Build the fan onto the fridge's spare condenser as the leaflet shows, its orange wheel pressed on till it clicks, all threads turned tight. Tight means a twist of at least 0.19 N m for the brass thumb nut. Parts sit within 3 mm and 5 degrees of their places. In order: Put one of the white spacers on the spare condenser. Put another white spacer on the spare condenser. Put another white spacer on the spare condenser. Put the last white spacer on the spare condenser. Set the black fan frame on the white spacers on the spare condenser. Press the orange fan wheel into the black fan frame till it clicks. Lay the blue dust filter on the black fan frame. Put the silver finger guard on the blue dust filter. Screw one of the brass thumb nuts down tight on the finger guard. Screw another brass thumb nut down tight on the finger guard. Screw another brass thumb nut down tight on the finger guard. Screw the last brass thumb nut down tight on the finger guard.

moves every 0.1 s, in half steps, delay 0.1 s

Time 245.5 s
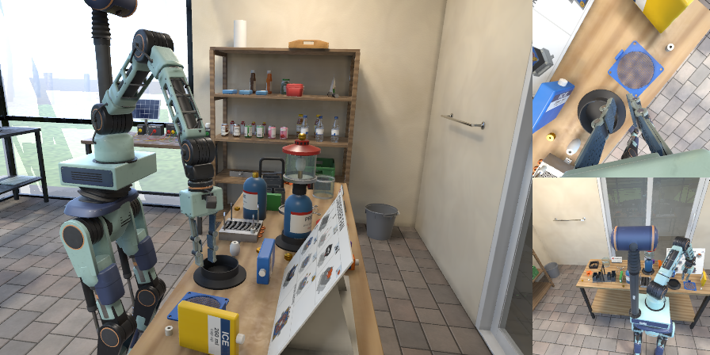C515 R458612469505600494423500436026e416480522

R466516398504524502500
R466516402504522502500
R466514402504522502500
R466514406502522502500
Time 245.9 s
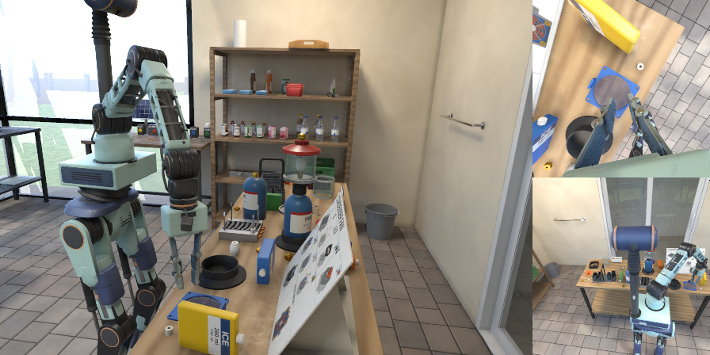C515 R451616447502600497413500451026e415492510

R472514420502520502500
R482518446502514502500
R492522474500506500500
R498516492
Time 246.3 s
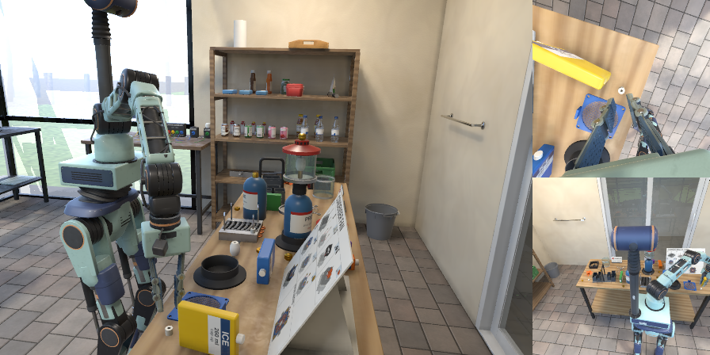C515 R445619430500600501407500464026e412507500

R500506498
hold
hold
hold
